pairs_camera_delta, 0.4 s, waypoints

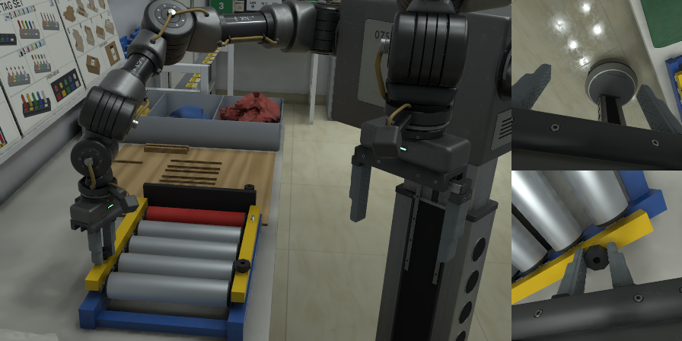R -293 159 1110, -3 92 39, -40 35 -85, 27. L 168 68 671, -3 92 39, -68 -31 66, 110. Base. Camera 691, 3 -92 -39

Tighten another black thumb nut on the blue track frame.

R: position x=+0 y=+0 z=+1 rotation rx=-1.0 ry=+25.4 rz=+10.8 grip=-27 | L: position x=+0 y=+0 z=+0 | base forward=+0 left=+0 turn_left=+0.0
